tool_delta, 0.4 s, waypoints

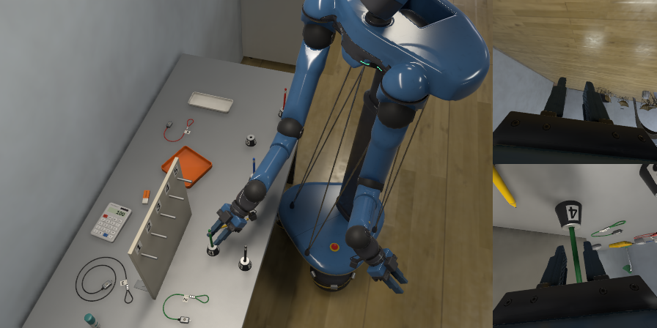R -142 1392 719, -65 59 -48, 60 0 -80, 30. L 463 1380 538, 65 61 -46, 54 6 84, 30. Base. Camera 1476, -2 80 60, 100 2 0

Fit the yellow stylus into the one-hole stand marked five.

R504498471501505503500 L500500500 B500500500
